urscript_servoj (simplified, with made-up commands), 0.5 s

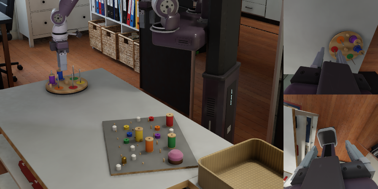R joints -14 6 27 123 0 24 14, 327 -123 217, 0 0 -100, 0 -100 0, 94. L joints 37 45 16 82 1 36 15, 427 469 144, 1 0 -100, 80 -60 1, 42. Torso joints 799. Base. Camera -808 1870 789, 47 -79 -39, -86 -50 -1
right: servoj([-0.2393, 0.1129, 0.4630, 2.1505, -0.0008, 0.4167, 0.2396])
right: rq_move(0)
left: servoj([0.6542, 0.7780, 0.2783, 1.4375, 0.0115, 0.6356, 0.2614])
left: rq_move(141)
set_torso([0.799])
set_base([0.000, 0.000, 0.0000])

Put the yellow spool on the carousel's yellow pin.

left: servoj([0.9127, 0.6357, 0.3673, 1.6255, 0.0025, 0.5060, 0.1462])
set_base([0.000, 0.000, -0.0001])
